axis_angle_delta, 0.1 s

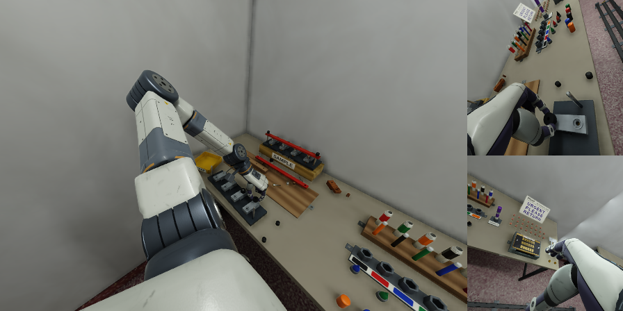R 339 -498 434, 0 0 -100, 100 0 0, 96, tips 15 -12 123, 21 106 124, 4 106 125, -13 107 122, -28 104 102. L 345 441 68, 0 0 -100, -73 69 0, 9, tips 16 -29 124, 17 -62 126, 6 -45 63, -10 -43 56, -22 -41 51. Base. Head 67 36. Camera 84 80 610, 32 74 -59, 92 -40 0

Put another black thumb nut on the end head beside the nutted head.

right position: 0.0 0.0 0.0
left position: -0.1 0.0 -0.6; gripper: 0.0; thumb: 0.2 -1.8 -0.5; index: 0.2 1.8 -0.6; middle: 0.0 0.0 0.0; ring: 0.0 0.0 0.0; little: 0.0 0.0 0.0
base: 0.0 0.0 0.0
head: -0.1 0.0
